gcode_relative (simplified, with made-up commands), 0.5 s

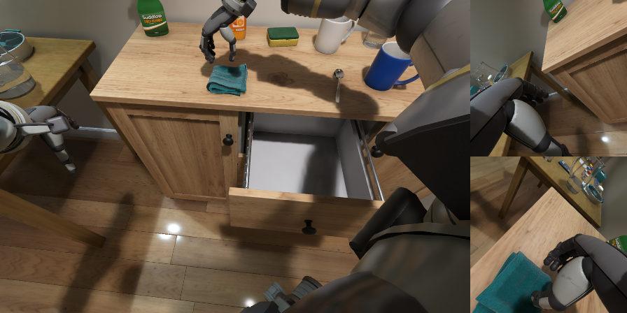R 719 -338 875, -10 -9 -99, 75 65 -14, 40, tips 12 13 104, 18 65 105, 3 65 105, -11 66 102, -23 67 92. L 678 40 869, 4 -1 -100, -95 30 -4, 81, tips 13 10 103, 18 -89 104, 3 -89 105, -11 -90 102, -24 -88 86. Camera 305 -45 1186, 43 -35 -83, -63 -77 0

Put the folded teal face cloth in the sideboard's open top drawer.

T1 G91 G1 X2.0 Y4.0 Z-10.4 A0.0 B0.0 C0.5 S39.9
